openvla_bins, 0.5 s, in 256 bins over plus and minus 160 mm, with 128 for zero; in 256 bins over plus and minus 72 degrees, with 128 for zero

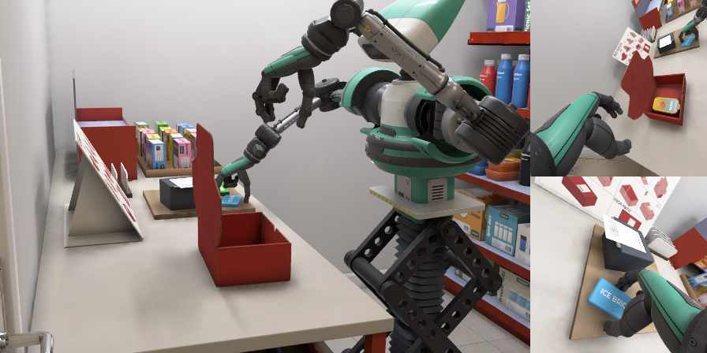R -100 67 1860, -2 98 22, -99 -4 10, 66, tips 15 5 124, 24 85 125, 6 88 125, -10 40 66, -22 39 60. L 35 -106 1097, -8 96 26, 86 20 -47, 50, tips 15 -14 124, 24 -79 125, 6 -80 125, -10 -40 66, -22 -39 60. Base. Camera 1379, 1 -98 -22

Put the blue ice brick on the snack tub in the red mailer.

128 128 128 128 128 128 112 128 132 128 128 129 128 128 122 128 128 128 128 128 128 128 128 128 128 128 128 128 131 128 128 128 128 128 128 128 128 128 128 128 128 128 128 128 128 128 128
